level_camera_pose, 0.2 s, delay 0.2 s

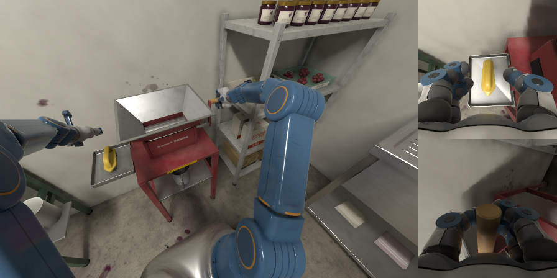R 59 425 726, -42 57 71, 26 82 -51, 11, tips 0 -18 114, 15 16 116, -15 16 116. L -525 420 424, -33 69 64, 89 1 45, 48, tips 0 36 116, 15 -35 117, -15 -35 117. Camera 1360, 0 72 69, 100 0 0
R515606432458557571526582449011t500500500i500500500m500500500 L369605356467569564589501545048t500500500i500500500m500500500

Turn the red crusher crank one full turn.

R514606433459555572525583451000t500510495i500492496m500492496 L369605356467569564589501545049
